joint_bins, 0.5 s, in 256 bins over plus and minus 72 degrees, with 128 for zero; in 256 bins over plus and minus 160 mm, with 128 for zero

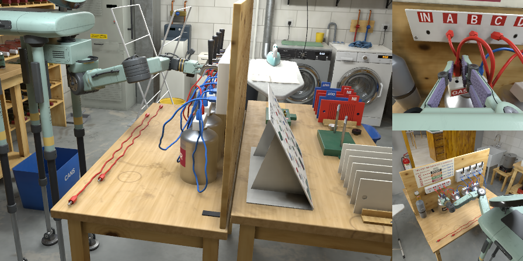R joints 34 107 -86 127 22 -91 -85, 792 199 1080, 99 1 -10, 2 -100 3, 17. Torso joints 614. Base. Camera 1012 -1553 1458, -16 92 -36, 98 18 3

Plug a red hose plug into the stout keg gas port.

128 127 125 128 126 128 129 1 128 128 128 128
